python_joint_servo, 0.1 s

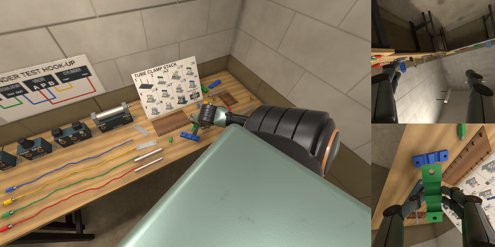R joints -28 50 117 16 -67 11, 386 -463 149, 39 -30 -87, 90 34 28, 26, tips 0 -22 145, 12 22 147, -12 22 147. L joints -42 21 104 -74 -51 5, 302 503 133, 63 72 -29, -65 70 30, 126, tips 0 75 145, 12 -74 147, -12 -74 147. Torso joints 932. Base. Head -47 54. Camera 101 -52 824, 40 -43 -81, -73 -68 0
right.servo_j([-0.489, 0.873, 2.043, 0.285, -1.168, 0.197])
right.gripper.move(0.026)
right.move_thumb(0.000, -0.022, 0.145)
right.move_index(0.012, 0.022, 0.147)
right.move_middle(-0.012, 0.022, 0.147)
left.servo_j([-0.734, 0.359, 1.817, -1.284, -0.890, 0.092])
left.gripper.move(0.126)
left.move_thumb(0.000, 0.075, 0.145)
left.move_index(0.012, -0.074, 0.147)
left.move_middle(-0.012, -0.074, 0.147)
torso.move(0.932)
base.move(0.000, 0.000, 0.000)
head.move(-0.824, 0.943)

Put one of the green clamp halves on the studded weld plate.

right.servo_j([-0.348, 1.034, 1.818, 0.694, -1.146, 0.224])
right.gripper.move(0.012)
right.move_thumb(0.000, -0.004, 0.138)
right.move_index(0.012, 0.006, 0.142)
right.move_middle(-0.012, 0.006, 0.142)
left.servo_j([-0.735, 0.362, 1.817, -1.283, -0.891, 0.095])
